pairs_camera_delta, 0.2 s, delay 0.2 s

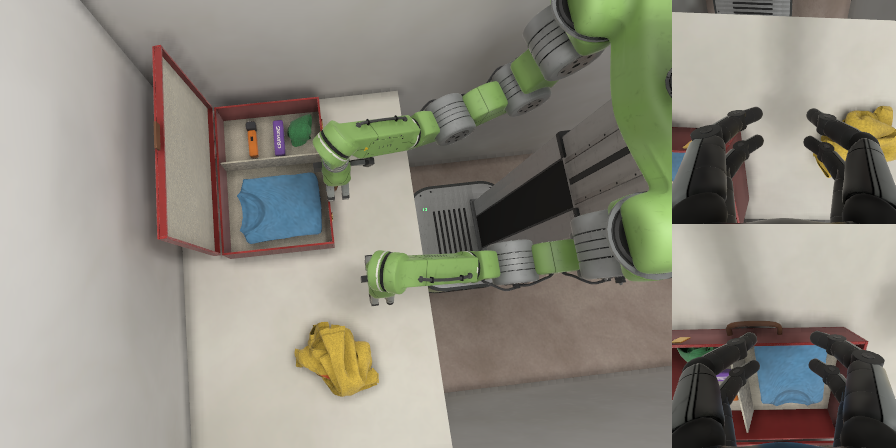R 0 -115 1135, 0 20 98, 11 97 -20, 59, tips 18 -37 147, 18 37 146, -18 38 147, -18 -38 147. L 105 143 1088, 0 20 98, 12 97 -19, 49, tips 18 33 147, 18 -32 147, -18 -32 147, -18 33 147. Base. Camera 1257, -1 -19 -98

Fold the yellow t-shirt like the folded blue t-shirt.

R: position x=+0 y=+3 z=+0 rotation rx=+0.2 ry=+0.0 rz=+0.0 grip=+1 thumb thumb_x=+0 thumb_y=+0 thumb_z=+0 index index_x=+0 index_y=+0 index_z=+0 middle middle_x=+0 middle_y=+0 middle_z=-1 ring ring_x=+0 ring_y=+1 ring_z=-1 | L: position x=+0 y=+2 z=+0 rotation rx=+0.2 ry=+0.0 rz=+0.0 grip=+1 thumb thumb_x=+0 thumb_y=+0 thumb_z=+0 index index_x=+0 index_y=+0 index_z=+0 ring ring_x=+0 ring_y=-1 ring_z=+0 | base forward=+8 left=+58 turn_left=+0.0
